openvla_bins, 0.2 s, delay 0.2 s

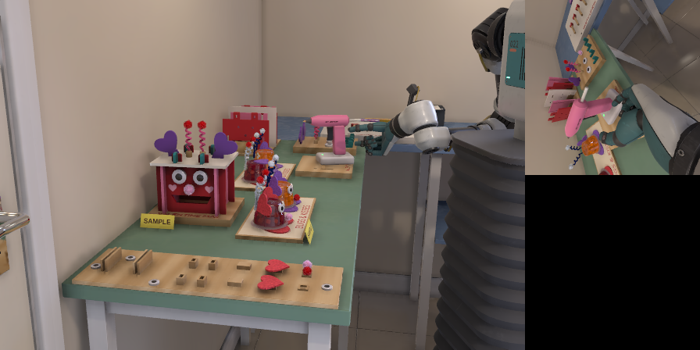R 270 -110 1623, -92 3 39, 36 47 80, 39, tips 15 10 125, 15 84 126, 6 43 74, -10 41 66, -21 39 60. Base. Camera 434, 0 -96 -27

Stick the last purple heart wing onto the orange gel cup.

124 124 142 175 118 115 103 128 128 128 128 128 128 128 128 128 128 128 128 128 128 128 128 128 128
